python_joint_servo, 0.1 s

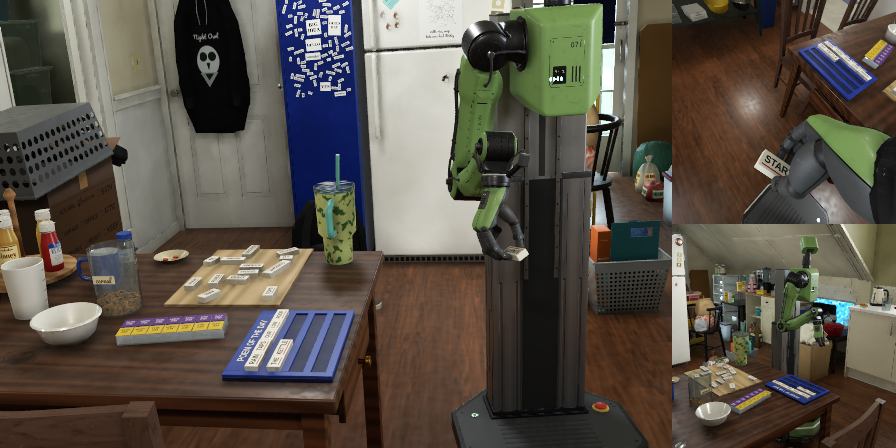R joints -15 6 139 -110 78, 324 -168 144, 6 50 -86, 33 -82 -46, 21, tips 15 28 124, 24 65 125, 6 64 125, -10 43 56. Torso joints 764. Base. Camera 1778 -509 653, -96 -2 -28, 0 100 -7
arm.servo_j([-0.263, 0.106, 2.432, -1.916, 1.361])
arm.gripper.move(0.021)
arm.move_thumb(0.015, 0.028, 0.124)
arm.move_index(0.024, 0.065, 0.125)
arm.move_middle(0.006, 0.064, 0.125)
arm.move_ring(-0.010, 0.043, 0.056)
torso.move(0.764)
base.move(0.000, 0.000, 0.000)

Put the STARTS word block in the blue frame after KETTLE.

arm.servo_j([-0.269, 0.109, 2.437, -1.915, 1.363])
arm.gripper.move(0.007)
arm.move_thumb(0.016, 0.041, 0.121)
arm.move_index(0.024, 0.060, 0.124)
arm.move_middle(0.006, 0.058, 0.123)
base.move(0.048, -0.001, -0.057)
